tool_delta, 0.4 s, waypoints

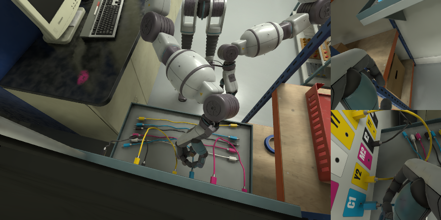R 52 634 95, 11 66 -74, -84 46 29, 0, tips 25 46 135, 28 63 135, 9 56 78. L 288 835 521, 0 100 0, -34 0 94, 17, tips 24 -32 133, 26 -84 135, 9 -55 93. Base. Camera 1539, -7 88 46, 100 7 0

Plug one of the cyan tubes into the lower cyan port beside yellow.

R497503499500500500501t503523486i505479485m500500499 L500500500499500500499t500501500i500500500m500500498 B500500500
